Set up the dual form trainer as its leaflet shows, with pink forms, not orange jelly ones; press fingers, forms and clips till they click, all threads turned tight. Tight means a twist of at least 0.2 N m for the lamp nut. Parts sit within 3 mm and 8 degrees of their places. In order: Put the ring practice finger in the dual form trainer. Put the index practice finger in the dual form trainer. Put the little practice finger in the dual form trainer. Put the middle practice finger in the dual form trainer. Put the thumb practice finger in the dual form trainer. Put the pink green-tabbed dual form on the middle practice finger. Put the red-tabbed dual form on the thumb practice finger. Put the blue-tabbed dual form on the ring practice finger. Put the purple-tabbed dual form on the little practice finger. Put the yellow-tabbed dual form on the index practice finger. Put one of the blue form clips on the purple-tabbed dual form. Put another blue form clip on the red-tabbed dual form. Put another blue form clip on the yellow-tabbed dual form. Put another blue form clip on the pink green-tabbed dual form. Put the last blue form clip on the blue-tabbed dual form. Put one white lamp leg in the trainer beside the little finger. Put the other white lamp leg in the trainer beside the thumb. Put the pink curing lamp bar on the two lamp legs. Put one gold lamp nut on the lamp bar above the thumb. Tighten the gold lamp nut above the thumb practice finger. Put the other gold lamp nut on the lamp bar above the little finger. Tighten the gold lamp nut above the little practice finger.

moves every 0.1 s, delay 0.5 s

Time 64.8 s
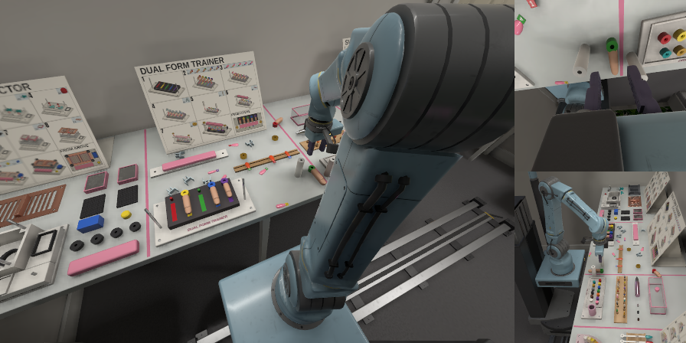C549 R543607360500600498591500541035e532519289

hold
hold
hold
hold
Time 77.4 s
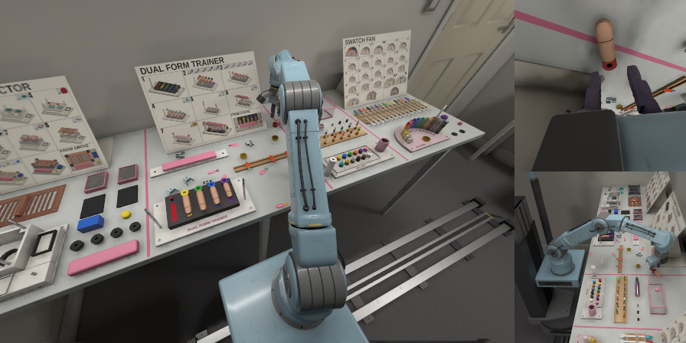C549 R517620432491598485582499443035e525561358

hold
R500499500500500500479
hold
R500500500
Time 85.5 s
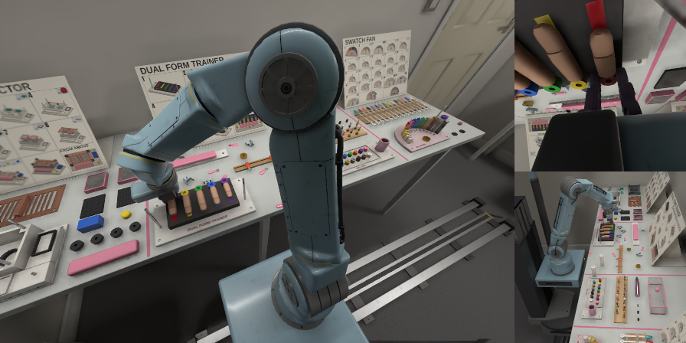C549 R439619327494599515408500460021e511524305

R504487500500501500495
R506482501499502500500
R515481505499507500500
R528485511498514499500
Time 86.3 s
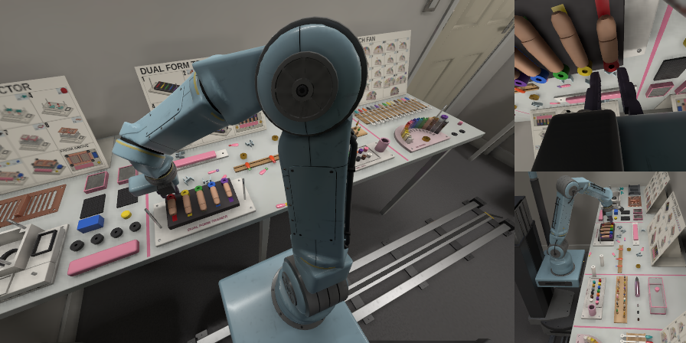C549 R442612328494599515407500462022e514523301

R555504526496528500500
R555507526496528500500
R554510525496528501500
R552512525497527501500
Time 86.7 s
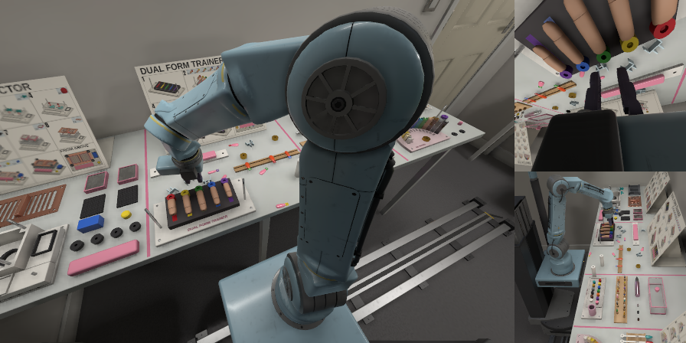C549 R460608336499599511400500494022e521519291

R546515523497523501500
R537517518498518501500
R525516512499513501500
R513514507499507500500
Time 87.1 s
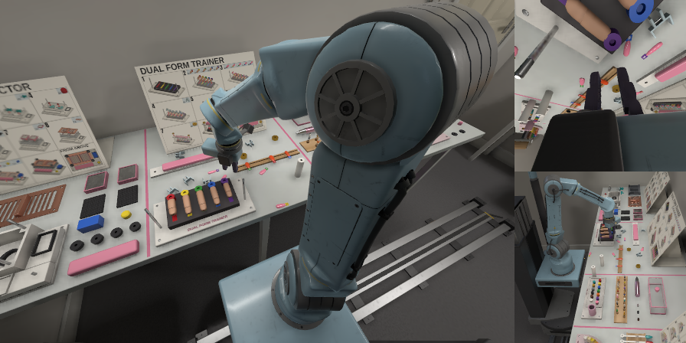C549 R485610348501600505407500536022e525519287

R505509503
R502504501500500500500
hold
hold
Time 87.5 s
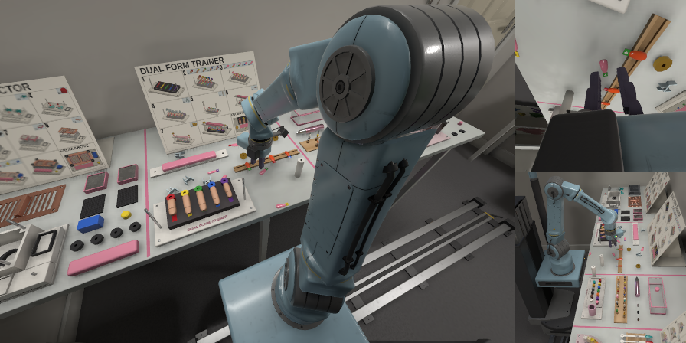C549 R503617356500600500423500564022e528519292

hold
hold
hold
hold
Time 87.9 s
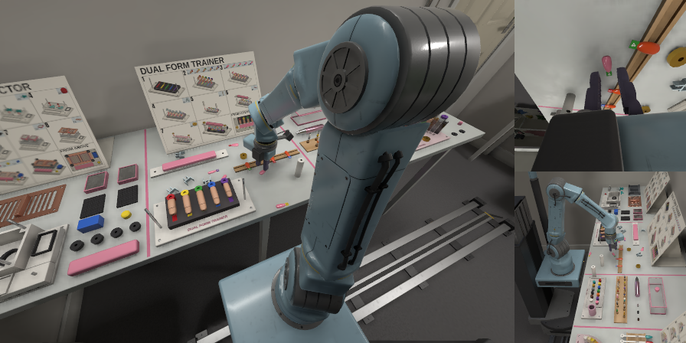C549 R505620358500600499426500567022e530520296

R500504500500500500506
R500509500
R499514500
R499516500
R499514500
R499509500
R499504500
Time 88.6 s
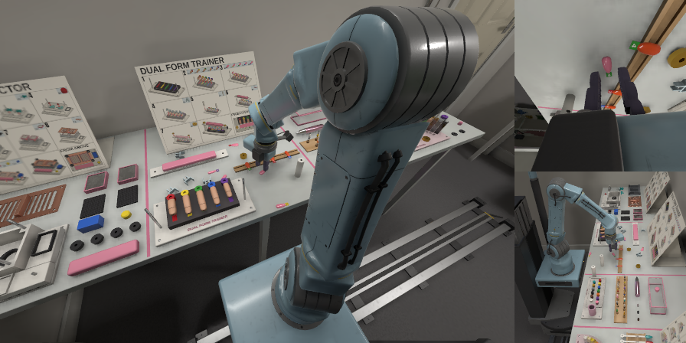C549 R505621358500600499426500567027e530520297

hold
R500502500500500500483
hold
hold
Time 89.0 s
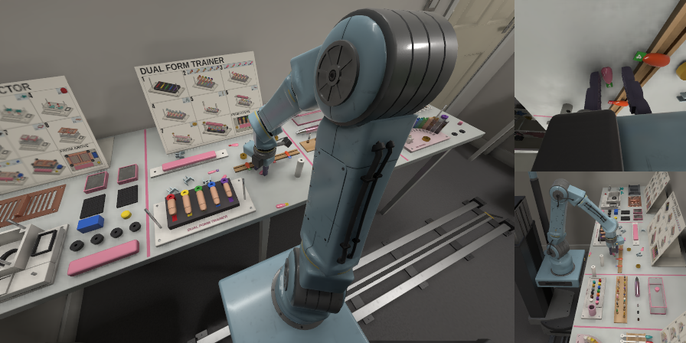C549 R505627358500600499426500567028e530521301

hold
R500502500500500500496
hold
R500502500500500500496
hold
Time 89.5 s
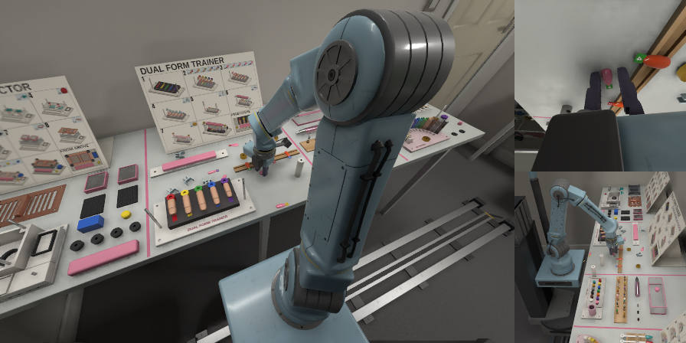C549 R505627358500600499426500567017e530521302

hold
R500497500
R499491499500502500500
R493482494500509500500
R486477488500517500500
R478477480500527500500
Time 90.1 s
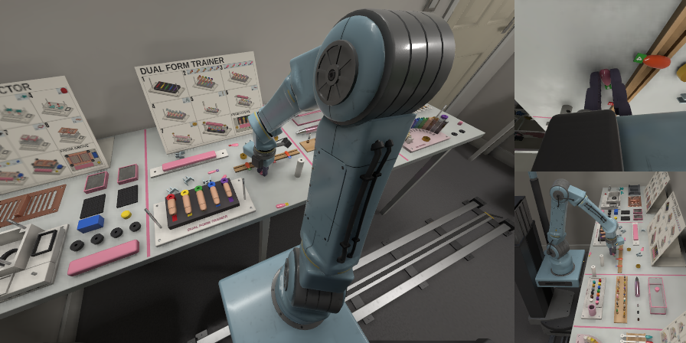C549 R505627358500600499426500567013e530521302

R472480475500536500500
R469483472500540500500
R470486472500540500500
R471489473500539500500
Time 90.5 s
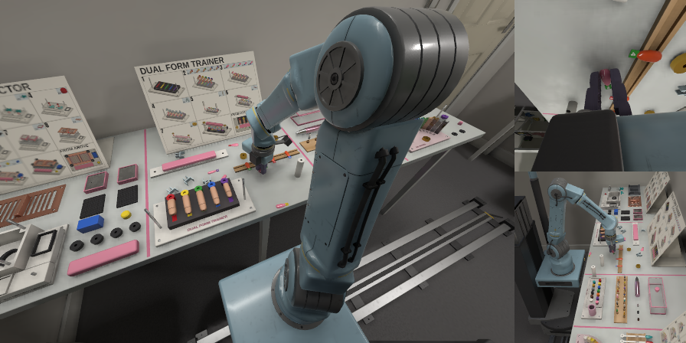C549 R503622356500600499433500574013e529520298

R470491473500539500500
R471493474499537501500
R472494475499537501500
R473495475500537500500
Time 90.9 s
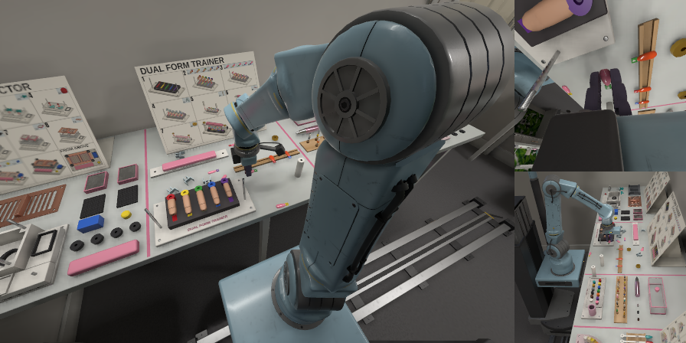C549 R491613345500600500480500598013e526518286

R473497476500535500500
R474500477500534500500
R476503478499532500500
R478506480500529501500
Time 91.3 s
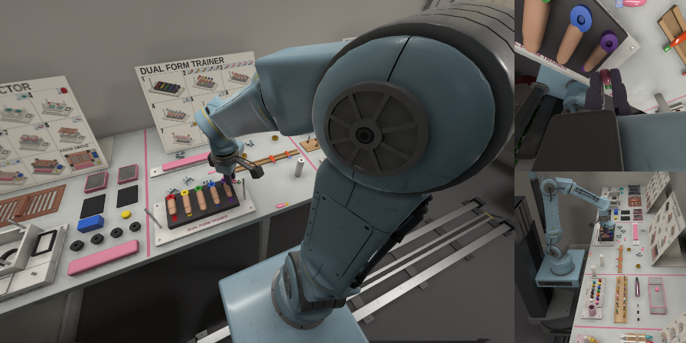C549 R478610333500600499536500593013e525518280

R483509486500522501500
R491510492500512500500
R497508496499506500500
R499503499
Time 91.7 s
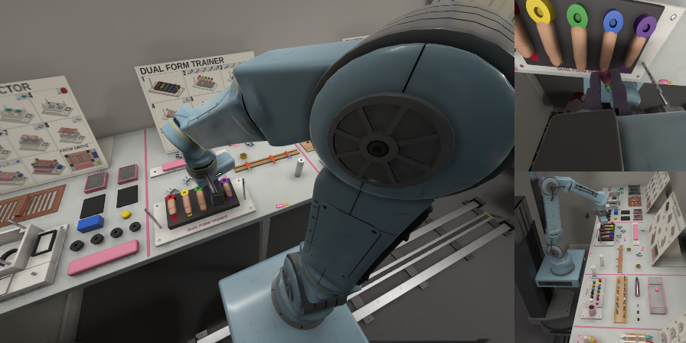C549 R468609324501600500574500567013e524518279

hold
hold
R500500500
hold
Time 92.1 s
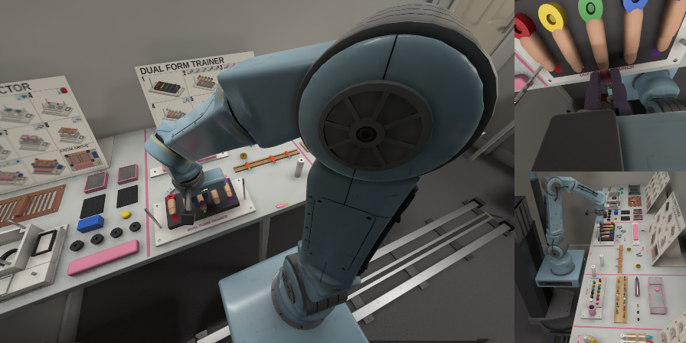C549 R461612317500600499592500539013e522518283

hold
R500503500501500501500
R500506500
R500506501
R500505501
R500505500
R500504500500501500500
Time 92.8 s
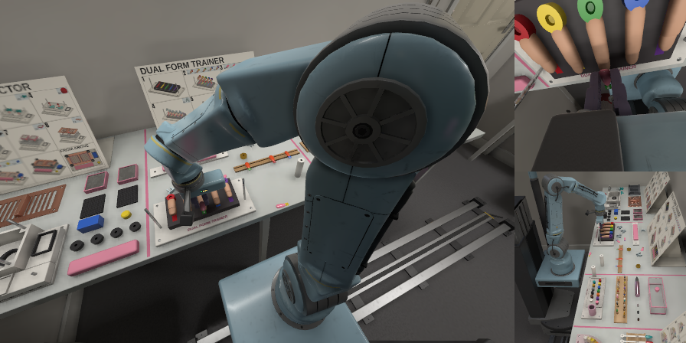C549 R461613317500600499592500538013e521518284

R500504500
R500505500500500501500
R500505500500500501490
hold
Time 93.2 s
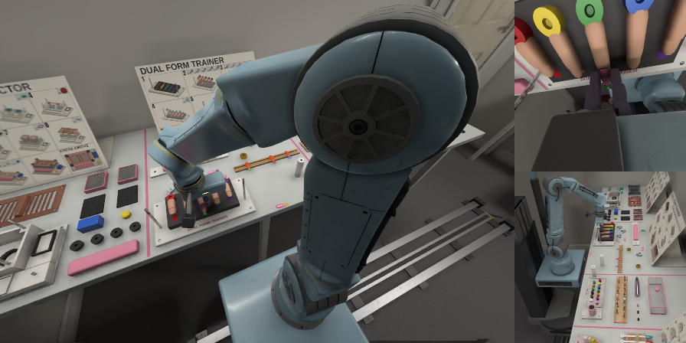C549 R461615318499600500592501538013e521519285

hold
hold
R500506500
R500507500
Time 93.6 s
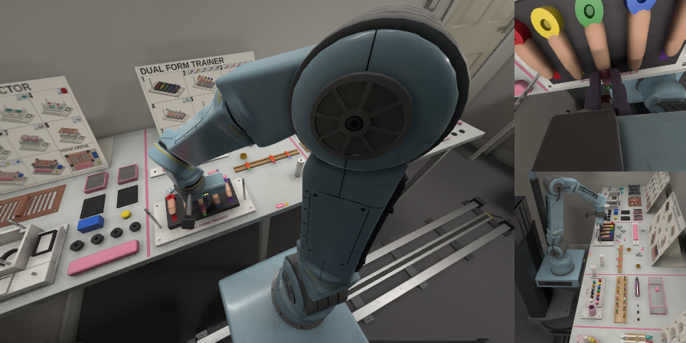C549 R460616317499600500593501537013e521519285

R500509500
R500510500
hold
hold
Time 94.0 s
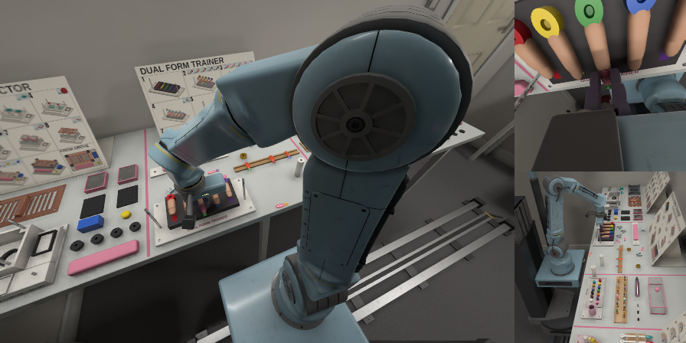C549 R460616318499600500593501537013e521519285

R500507500499500500506
R500504500
R500502500
R500500500
R500499500500500500500
R500498500
hold
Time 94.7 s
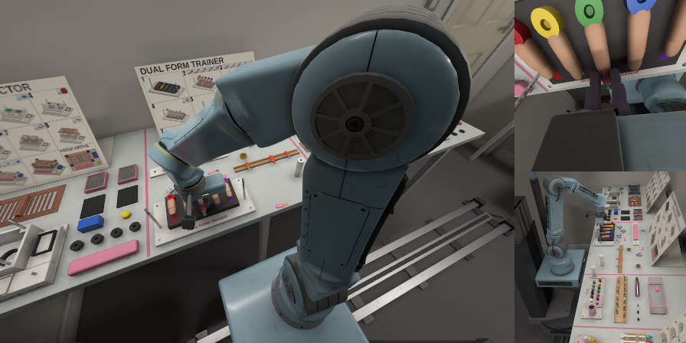C549 R460616318499600500593501537013e521519286

hold
R500498500500500500510
R500498500500500500508
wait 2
R500497500
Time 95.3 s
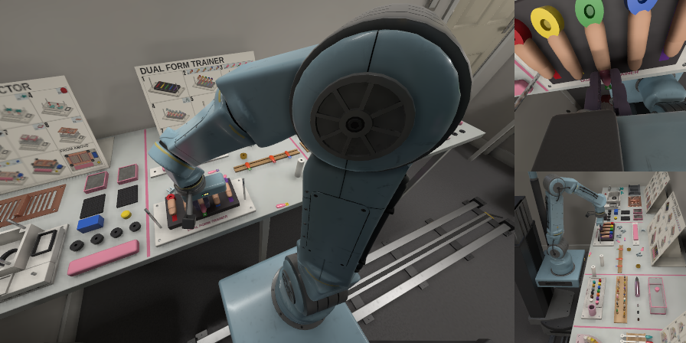C549 R460616317499600500593501538013e521519285

R500492501500501500500
R502489508500506500508
R505487520499513499500
R508488535498522499500
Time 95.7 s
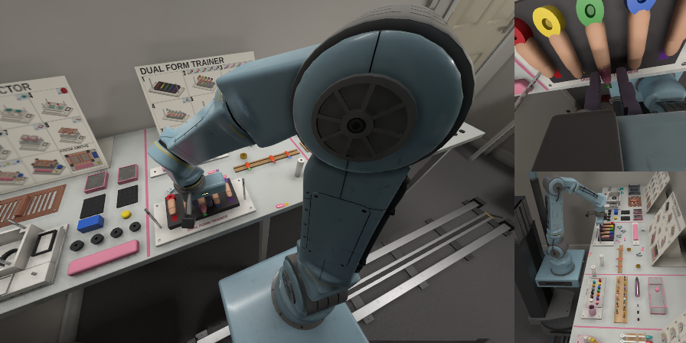C549 R460615317499600500593501538021e521519285

R511491548498531500500
R513495556497536500500e502505534
R513498559497538500500
R514501562497539501500
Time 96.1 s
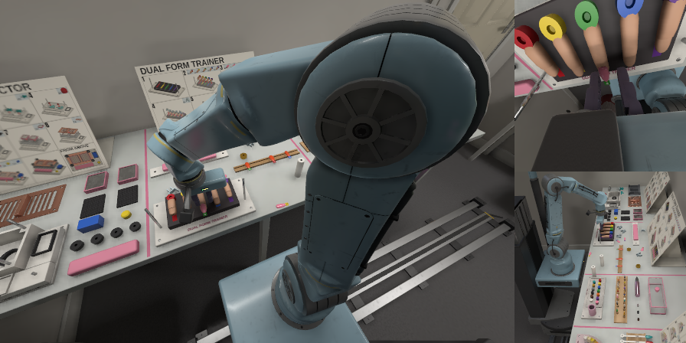C549 R461612320499600500595501531026e522518283

R513502560498539501500
R513505561498539502500
R512507560498539502500
R513509561498538502500
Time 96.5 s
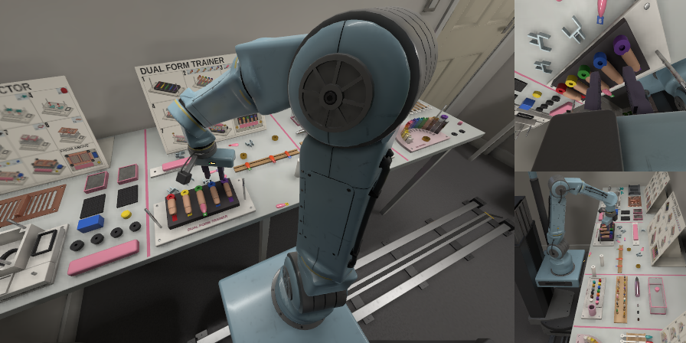C549 R466608342499600496599500484029e522520293

R512511560499537503500
R510514554500534503500
R507515543500528502500
R505515531500520502500
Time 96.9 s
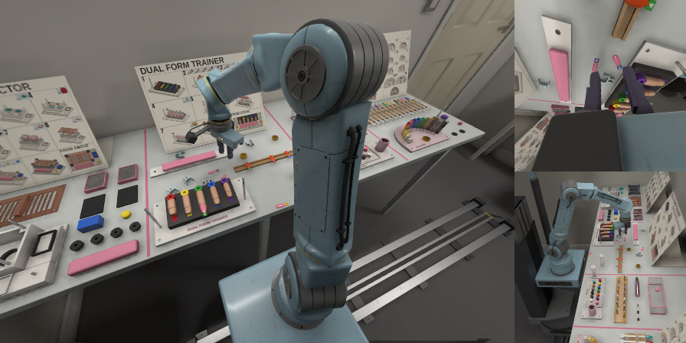C549 R472610369494600494572500431029e522524311

R502513517500511501500
R499509506501504501500e502504507
R499504501501501500500
hold
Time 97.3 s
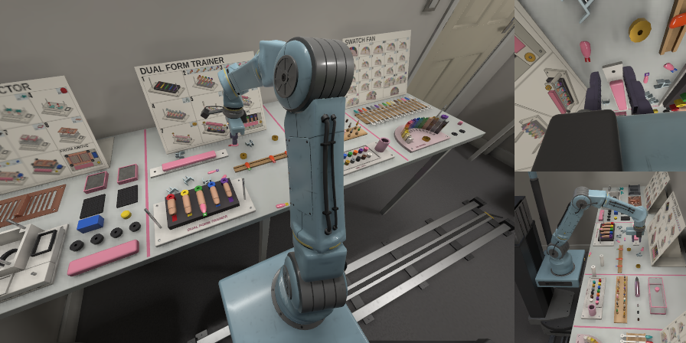C549 R476615393488599496527500404029e521532327

R499500500500500500500
R500500500
hold
hold
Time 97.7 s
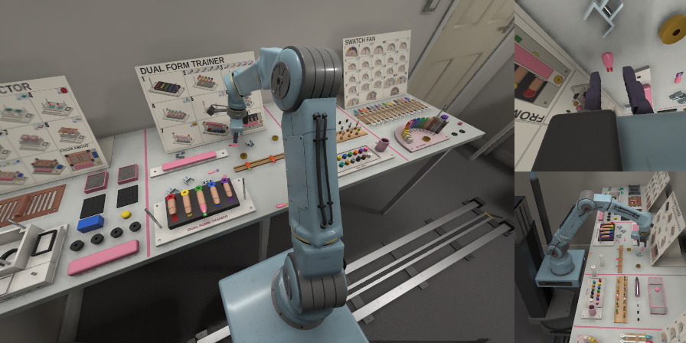C549 R477620400486599498511500401029e520537334

hold
R500504500500499500500
R499509499
R499514499500499500500
R498516498500499500500
R499514499
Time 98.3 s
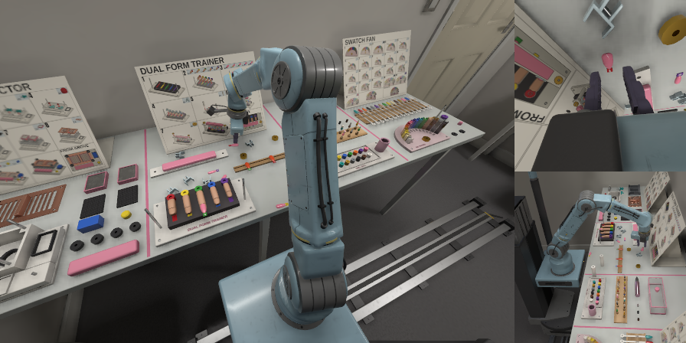C549 R477620400487599498511500401029e520537334

R499509499
hold
hold
R499502500500500500484
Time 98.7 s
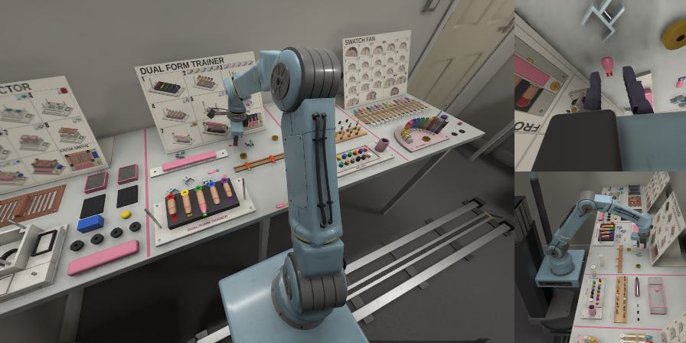C549 R477624399487599498513500401029e520538335

hold
hold
hold
R499501501501500500495
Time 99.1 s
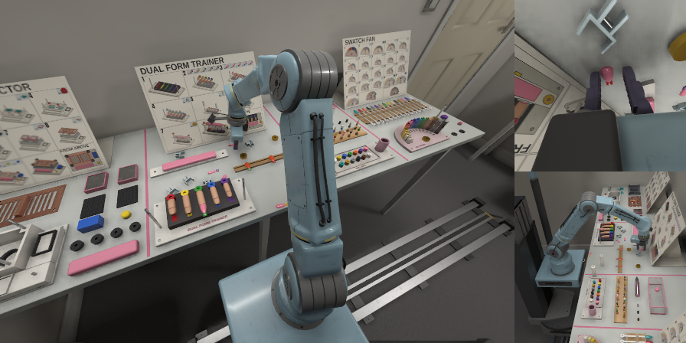C549 R477628399487599498513500401029e519539336

hold
hold
R500496500
R499490499500499501500
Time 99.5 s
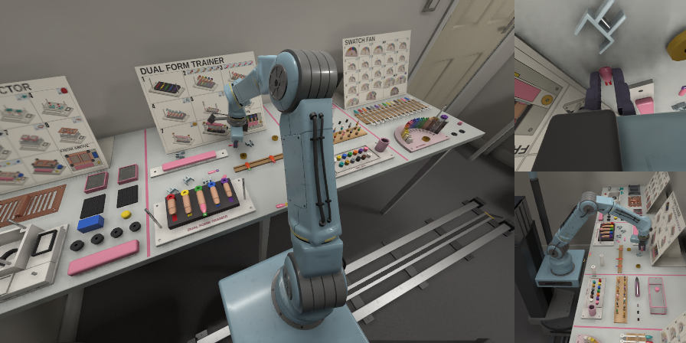C549 R477628399487599498513499401016e519539336

R496484491500494501500
R492481481500488500500
R486480466500480499500
R481481455500473500500
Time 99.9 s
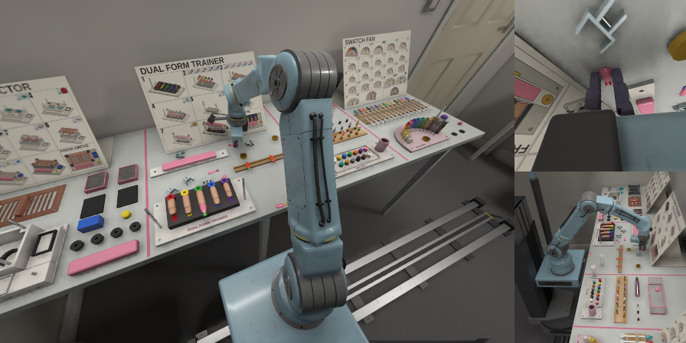C549 R477628399487599498513500401015e519539336

R478483448499469500500
R477486446499467500500
R475488444499466500500e500489477
R476489443500466500500
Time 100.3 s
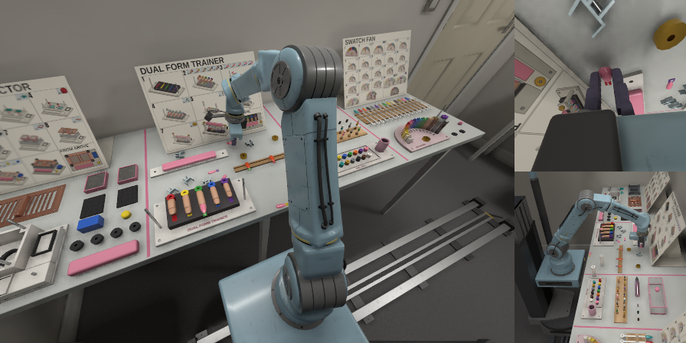C549 R475622395486599497522500402015e520536332

R477491444500466499500
R476492443499465499500
R476494444499465500500
R477496444500466500500
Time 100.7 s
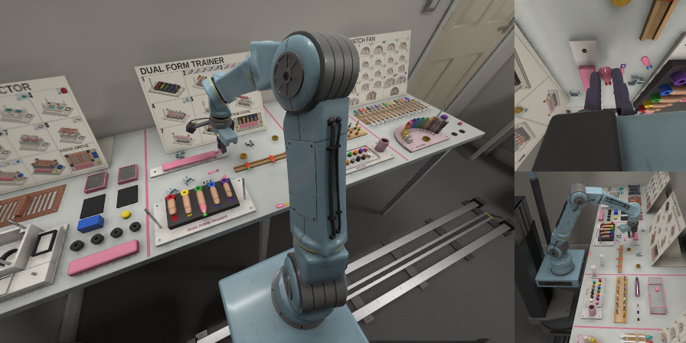C549 R466614373489599491563500422015e520529320

R477498445500466500500
R477500447499468500500
R480504454499472500500
R485507464500478500500e490503505
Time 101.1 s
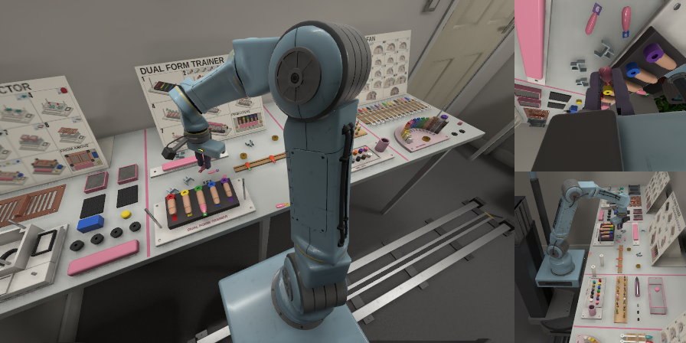C549 R455609348495599487593500464015e518525310

R491509478500486500500e493503507
R496509490500493500500
R498506496
hold
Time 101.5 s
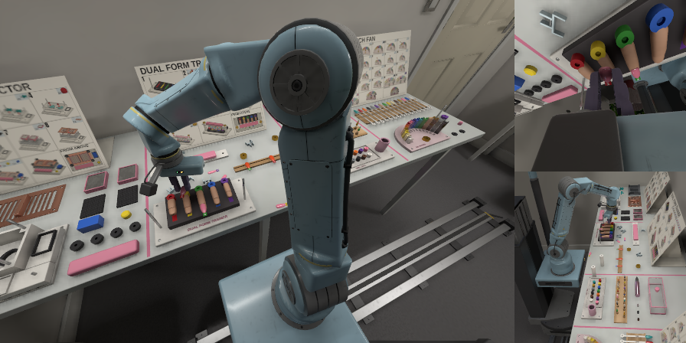C549 R446608327501599486600500509015e514523305

hold
hold
hold
hold
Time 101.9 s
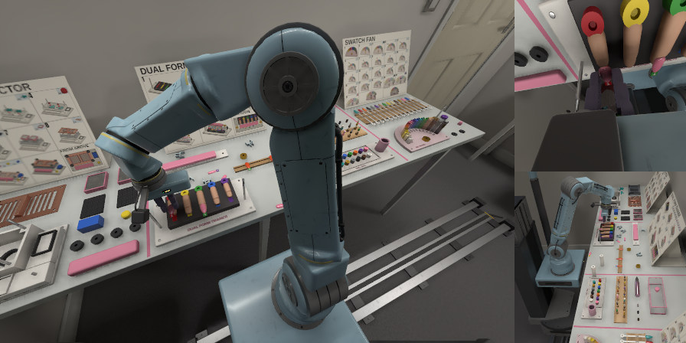C549 R441612313506599487592500538015e510525307

hold
R500503500500500501500
R499505501
R500506501501500501500
R500506500
R500504499500500500500
R500504500
R500504500
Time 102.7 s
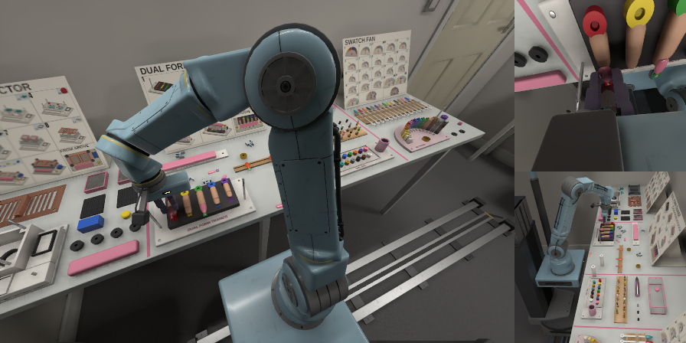C549 R441613313505599487592500538015e510525307

R500506500500500500490
hold
hold
hold
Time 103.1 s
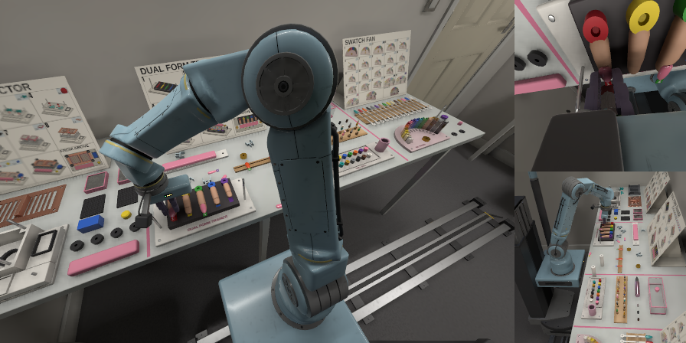C549 R440615313504599487592501538015e510525308

hold
R500507499499500501500
R500509499
hold
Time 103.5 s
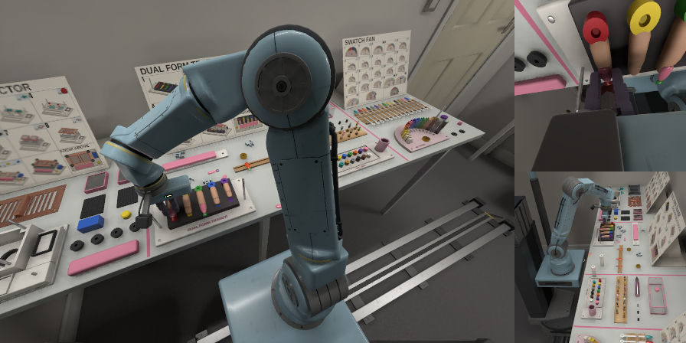C549 R440616313504599488592501538015e509525308

hold
R500507499499500500507
R500504499
R501502500
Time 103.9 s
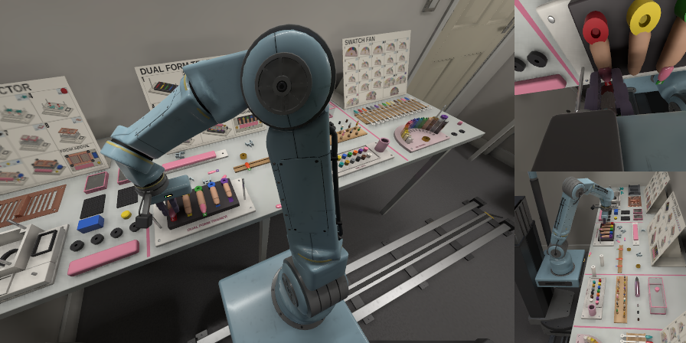C549 R440616313504599487592502538015e509525308

R501500500500499500500
R501499500
R500498500
hold
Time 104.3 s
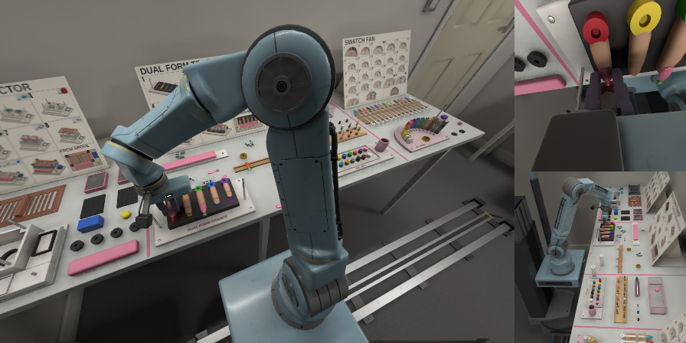C549 R440616313504599487593501538015e509525308

hold
R501498500500500500510
R501498500500500500508
hold
hold
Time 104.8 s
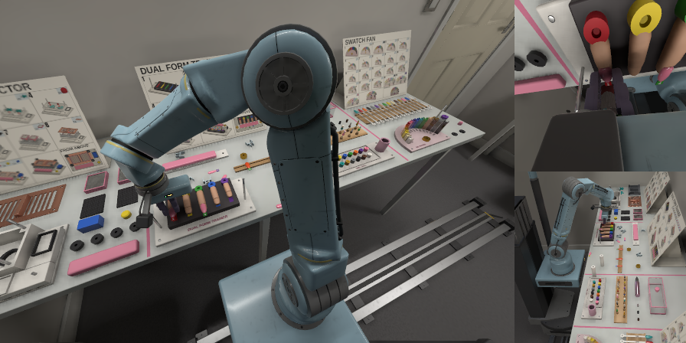C549 R440615313504599487592501539015e510525308

R500498500
R500493501
R502488504500494500500
R507485510501485500503
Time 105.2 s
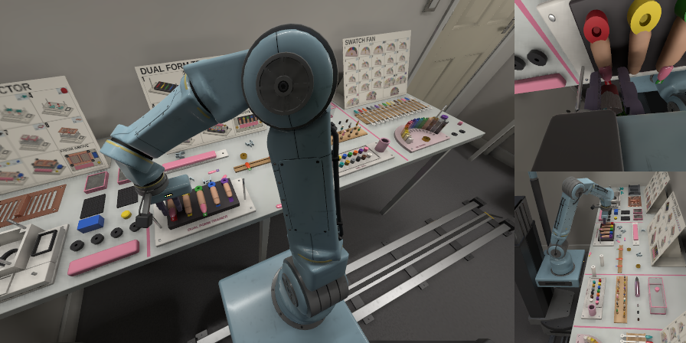C549 R440615313504599487592501539023e510525307

R513485516502475500500
R517489521502467501500
R520492524501461501500
R522495526501458501500e517498502
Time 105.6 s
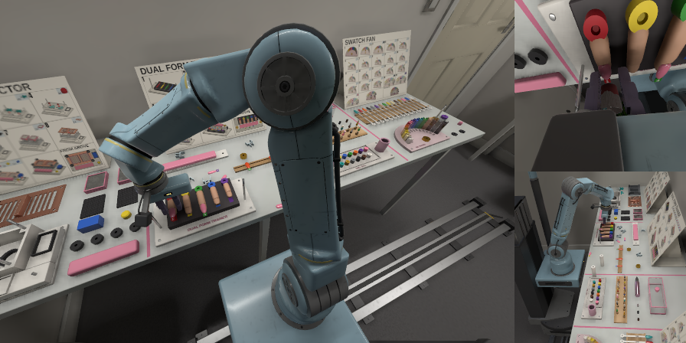C549 R440614313504599487592501539023e510525307

R522497526502457502500e518499503
R521499526501457502500
R521501525501457502500
R521503526500457503500
